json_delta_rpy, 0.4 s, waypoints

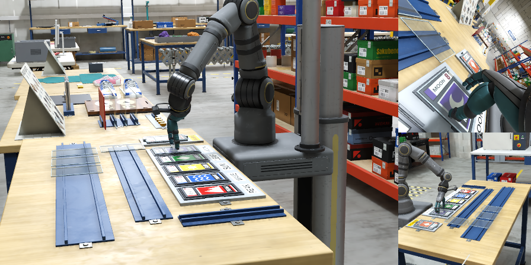R 326 48 26, -5 0 -100, 0 -100 0, 57, tips 13 5 105, 18 75 106, 4 74 105. Base. Camera 642 1800 423, -21 -96 -20, -97 22 -2

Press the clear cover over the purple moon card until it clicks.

{"arm": {"position": {"x": -0.6, "y": 1.0, "z": -2.5}, "grip": 0.32, "thumb": {"thumb_x": 1.0, "thumb_y": 26.2, "thumb_z": -4.0}, "index": {"index_x": 0.0, "index_y": -16.7, "index_z": -1.0}, "middle": {"middle_x": -0.3, "middle_y": -9.6, "middle_z": -2.0}}, "base": {"forward": 0.4, "left": -0.5, "turn_left": 0.0}}
